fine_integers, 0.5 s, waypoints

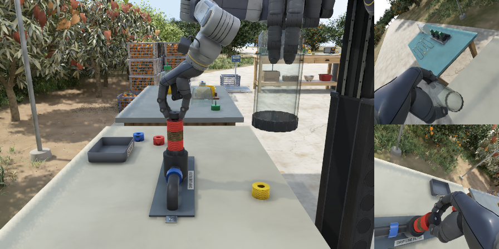R 513 6 193, 0 0 -100, 62 -79 0, 23, tips 14 30 124, 24 68 125, 6 68 124, -10 40 61, -21 40 55. L 480 379 357, 0 0 -100, -55 -84 0, 50, tips 16 -13 124, 24 -78 125, 7 -78 125, -10 -43 56, -22 -41 51. Base. Camera 717 707 369, -31 -91 -27, -95 32 -1
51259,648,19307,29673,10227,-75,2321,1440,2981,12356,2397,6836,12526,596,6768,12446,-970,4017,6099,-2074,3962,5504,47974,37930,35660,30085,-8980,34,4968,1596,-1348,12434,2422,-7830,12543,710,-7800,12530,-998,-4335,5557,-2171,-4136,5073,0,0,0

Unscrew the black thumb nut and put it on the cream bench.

51387,619,19357,20153,24106,-15,863,1726,4740,11800,2272,5825,12295,595,6029,12200,-967,4118,5728,-2084,3987,5237,48069,37944,35688,30088,-8972,18,3461,2084,-6352,10448,2089,-5038,11838,610,-5197,11625,-1030,-4279,5563,-2129,-4136,5073,-1,10,-3
